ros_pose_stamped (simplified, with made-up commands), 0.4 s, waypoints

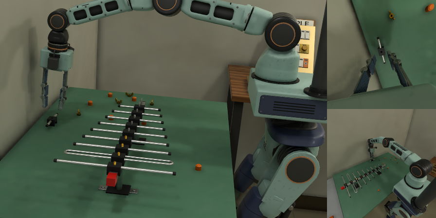R 747 -28 83, 7 -1 -100, -100 -1 -7, 42. Base. Camera 275 1578 658, 6 -94 -33, -99 -9 8
pose: {position: {x: 0.7470, y: -0.0284, z: 0.0831}, orientation: {x: -0.712, y: 0.702, z: -0.029, w: 0.023}}
gripper: {position: 0.0420}
base: {forward: 0.0000, left: 0.0000, turn_left: 0.000}

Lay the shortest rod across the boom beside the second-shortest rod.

pose: {position: {x: 0.7510, y: -0.0280, z: 0.0351}, orientation: {x: -0.712, y: 0.701, z: -0.029, w: 0.024}}
base: {forward: 0.0000, left: -0.0003, turn_left: 0.000}
